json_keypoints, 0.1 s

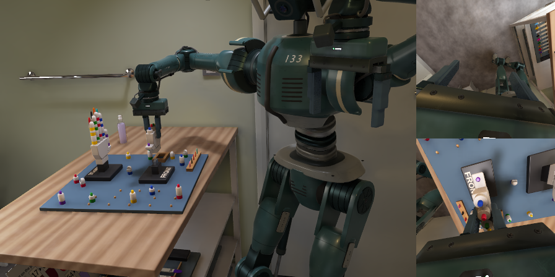R 329 -384 156, -1 -1 -100, 70 -71 0, 25. L 353 386 373, 0 0 -100, 0 -100 0, 110. Base. Camera 891 771 552, -53 -78 -32, -81 58 -7
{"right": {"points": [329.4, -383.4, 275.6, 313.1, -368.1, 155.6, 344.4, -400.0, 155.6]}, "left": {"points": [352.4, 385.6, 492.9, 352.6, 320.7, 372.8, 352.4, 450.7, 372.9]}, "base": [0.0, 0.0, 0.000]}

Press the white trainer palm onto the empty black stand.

{"right": {"points": [344.5, -361.1, 273.6, 337.3, -354.1, 153.6, 351.3, -368.3, 153.5]}, "left": {"points": [352.3, 385.8, 492.9, 352.4, 320.8, 372.9, 352.3, 450.8, 372.9]}, "base": [-0.1, 0.0, 0.000]}
